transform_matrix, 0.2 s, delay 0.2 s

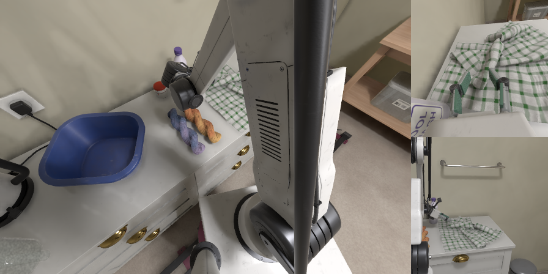R 660 31 890, 53 -66 -53, -78 -62 0, 45. Camera 47 186 1386, 51 -11 -86, -21 -98 0
matrix: 0.333 -0.783 0.525 0.660 -0.417 -0.622 -0.663 0.031 0.846 0.002 -0.534 0.890; gripper: 0.045

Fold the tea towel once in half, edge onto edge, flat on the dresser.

matrix: 0.471 -0.770 0.430 0.655 -0.560 -0.637 -0.529 0.011 0.681 0.008 -0.732 0.937; gripper: 0.041
